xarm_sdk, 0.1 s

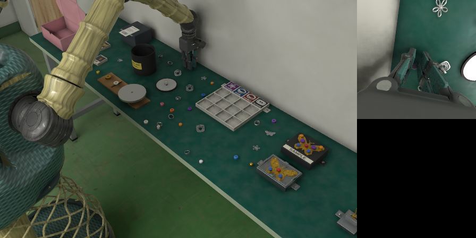R 880 -131 825, 0 0 -100, -99 14 0, 16. Camera -355 -1189 1923, 55 51 -66, 65 -76 -5
arm.set_servo_cartesian([880.0, -131.3, 824.8, 179.8, -0.2, -98.0])
arm.set_gripper_position(123)

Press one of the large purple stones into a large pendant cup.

arm.set_servo_cartesian([875.4, -137.7, 846.5, 179.8, -0.2, -97.0])
arm.set_gripper_position(65)
